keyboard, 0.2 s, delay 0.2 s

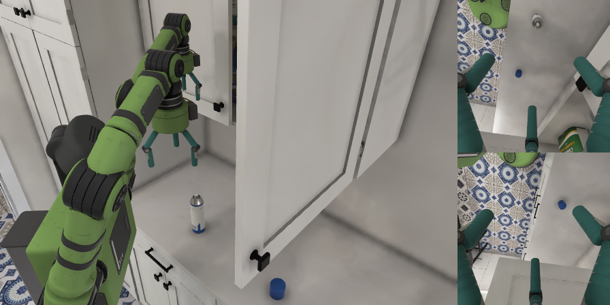R -132 462 683, 0 100 0, -3 0 100, 102. L -153 462 1050, 0 100 0, -3 0 100, 102. Camera 1089, 0 55 84, 100 0 0

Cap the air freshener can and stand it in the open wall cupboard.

R> f20 L> f18
